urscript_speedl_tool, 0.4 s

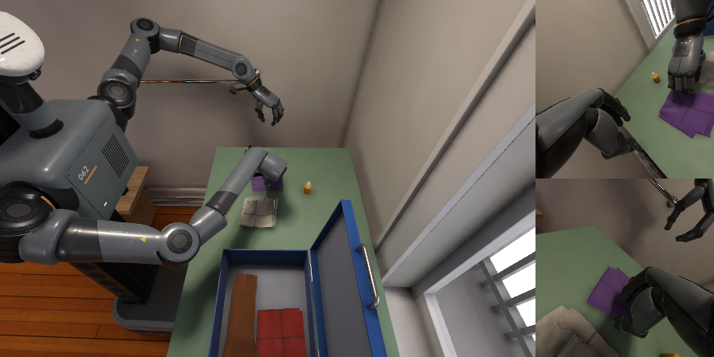R -16 773 651, 0 100 1, -5 -1 100, 30, tips 17 23 123, 26 70 125, 6 70 124, -15 70 121. L -10 643 864, 2 100 0, -93 1 37, 30, tips 17 -24 123, 26 -70 125, 6 -71 125, -15 -70 121. Base. Camera 825, -2 76 65, 100 2 0

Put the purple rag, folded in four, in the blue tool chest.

speedl(in_tool([0.000, 0.014, 0.010, 0.01, 0.01, -0.02]), a=5) # right
rq_move(175) # right
set_thumb([0.000, 0.000, 0.000]) # right
set_index([0.000, 0.000, 0.000]) # right
set_middle([0.000, 0.000, 0.000]) # right
set_ring([0.000, 0.000, 0.000]) # right
speedl(in_tool([0.000, 0.000, 0.000, 0.00, 0.00, 0.00]), a=5) # left
rq_move(174) # left
set_thumb([0.000, 0.000, 0.000]) # left
set_index([0.000, 0.000, 0.000]) # left
set_middle([0.000, 0.000, 0.000]) # left
set_ring([0.000, 0.000, 0.000]) # left
set_base([0.000, 0.000, 0.000])
